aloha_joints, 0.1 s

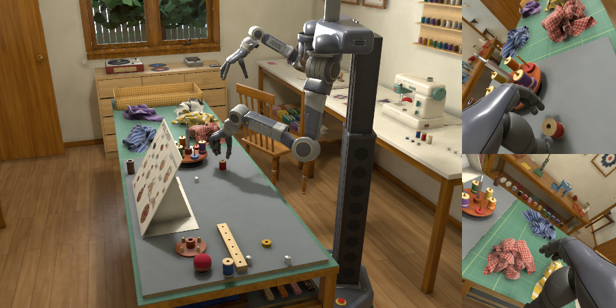R joints 84 68 -63 107 76 -84 -1, 439 -364 318, 0 0 -100, 97 26 0, 96, tips 15 -12 123, 21 106 124, 4 106 125, -13 107 122, -28 104 102. L joints 48 21 -70 97 30 -68 -16, 468 80 86, 0 0 -100, -76 65 -1, 44, tips 15 -17 124, 24 -76 125, 7 -77 125, -10 -41 66, -21 -39 59. Torso joints 726. Base. Camera 300 1837 841, 7 -92 -39, -100 -7 -2
[0.833, 0.367, -1.216, 1.694, 0.526, -1.181, -0.278, 0.46, 0.015, -0.017, 0.124, 0.024, -0.076, 0.125, 0.007, -0.077, 0.125, -0.010, -0.041, 0.066, -0.021, -0.039, 0.059, 1.474, 1.193, -1.099, 1.876, 1.323, -1.465, -0.022, 1.00, 0.015, -0.012, 0.123, 0.021, 0.106, 0.124, 0.004, 0.106, 0.125, -0.013, 0.107, 0.122, -0.028, 0.104, 0.102, 0.726, 0.000, 0.000, 0.000]

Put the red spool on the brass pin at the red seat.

[0.840, 0.371, -1.217, 1.689, 0.529, -1.183, -0.286, 0.46, 0.015, -0.017, 0.124, 0.024, -0.076, 0.125, 0.007, -0.077, 0.125, -0.010, -0.041, 0.066, -0.021, -0.039, 0.060, 1.476, 1.193, -1.099, 1.878, 1.323, -1.465, -0.023, 1.00, 0.015, -0.012, 0.123, 0.021, 0.106, 0.124, 0.004, 0.106, 0.125, -0.013, 0.107, 0.122, -0.028, 0.104, 0.102, 0.726, 0.000, 0.000, 0.000]
